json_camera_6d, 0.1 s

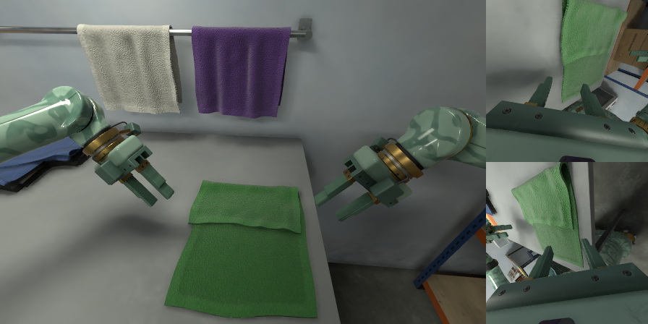R 173 86 442, -64 62 45, 77 53 36, 55. L -173 69 467, 59 74 32, 74 -33 -59, 55. Base. Head 5 38. Camera 1257, 0 -79 -62
{"right": {"position": [0.173, 0.086, 0.442], "rotation": [0.014, -0.578, 0.816, 0.770, 0.527, 0.360], "gripper": 0.055}, "left": {"position": [-0.173, 0.069, 0.467], "rotation": [0.326, -0.586, 0.742, 0.737, -0.334, -0.588], "gripper": 0.055}, "base": [0.000, 0.000, 0.000], "head": [0.088, 0.662]}

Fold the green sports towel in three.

{"right": {"position": [0.166, 0.095, 0.435], "rotation": [0.164, -0.536, 0.828, 0.781, 0.584, 0.223], "gripper": 0.055}, "left": {"position": [-0.168, 0.080, 0.458], "rotation": [0.432, -0.590, 0.682, 0.727, -0.220, -0.651], "gripper": 0.055}, "base": [0.000, 0.000, 0.000], "head": [0.089, 0.663]}
